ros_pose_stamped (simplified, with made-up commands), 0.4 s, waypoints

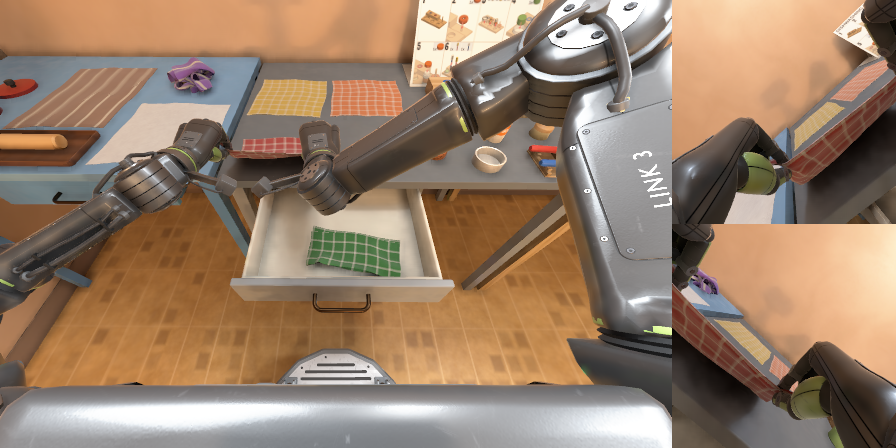R 552 48 943, 61 0 -79, 78 15 61, 0, tips 14 40 125, 17 51 126, 6 45 65, -10 42 58, -22 41 52. L 553 247 946, 61 -1 -79, -78 14 -61, 0, tips 10 -44 123, 17 -52 126, 6 -45 63, -10 -43 56, -22 -42 51. Base. Head 0 54. Camera 95 2 1304, 58 0 -81, 0 -100 0
right_pose: {position: {x: 0.5520, y: 0.0484, z: 0.9429}, orientation: {x: 0.615, y: 0.719, z: 0.211, w: 0.247}}
right_gripper: {position: 0.0000}
right_thumb: {thumb_x: 0.0145, thumb_y: 0.0396, thumb_z: 0.1250}
right_index: {index_x: 0.0166, index_y: 0.0511, index_z: 0.1255}
right_middle: {middle_x: 0.0063, middle_y: 0.0449, middle_z: 0.0645}
right_ring: {ring_x: -0.0103, ring_y: 0.0421, ring_z: 0.0576}
right_little: {little_x: -0.0219, little_y: 0.0410, little_z: 0.0525}
left_pose: {position: {x: 0.5532, y: 0.2466, z: 0.9463}, orientation: {x: -0.618, y: 0.716, z: -0.215, w: 0.244}}
left_gripper: {position: 0.0000}
left_thumb: {thumb_x: 0.0105, thumb_y: -0.0438, thumb_z: 0.1235}
left_index: {index_x: 0.0166, index_y: -0.0519, index_z: 0.1257}
left_middle: {middle_x: 0.0064, middle_y: -0.0447, middle_z: 0.0630}
left_ring: {ring_x: -0.0101, ring_y: -0.0432, ring_z: 0.0558}
left_little: {little_x: -0.0219, little_y: -0.0418, little_z: 0.0508}
base: {forward: 0.0000, left: 0.0000, turn_left: 0.000}
head: {pan: -0.001, tilt: 0.951}

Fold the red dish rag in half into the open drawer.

right_pose: {position: {x: 0.5457, y: 0.0376, z: 0.9798}, orientation: {x: 0.618, y: 0.723, z: 0.201, w: 0.236}}
right_thumb: {thumb_x: 0.0176, thumb_y: 0.0657, thumb_z: 0.1143}
right_index: {index_x: 0.0214, index_y: 0.0264, index_z: 0.1140}
right_middle: {middle_x: 0.0063, middle_y: 0.0448, middle_z: 0.0641}
right_ring: {ring_x: -0.0103, ring_y: 0.0431, ring_z: 0.0568}
right_little: {little_x: -0.0218, little_y: 0.0420, little_z: 0.0517}
left_pose: {position: {x: 0.5464, y: 0.2364, z: 0.9829}, orientation: {x: -0.620, y: 0.719, z: -0.207, w: 0.234}}
left_gripper: {position: 0.0003}
left_thumb: {thumb_x: 0.0187, thumb_y: -0.0737, thumb_z: 0.1082}
left_index: {index_x: 0.0235, index_y: -0.0199, index_z: 0.1079}
left_middle: {middle_x: 0.0064, middle_y: -0.0442, middle_z: 0.0634}
left_ring: {ring_x: -0.0100, ring_y: -0.0428, ring_z: 0.0558}
left_little: {little_x: -0.0215, little_y: -0.0418, little_z: 0.0508}
base: {forward: -0.0002, left: 0.0000, turn_left: 0.000}
head: {pan: 0.001, tilt: 0.950}
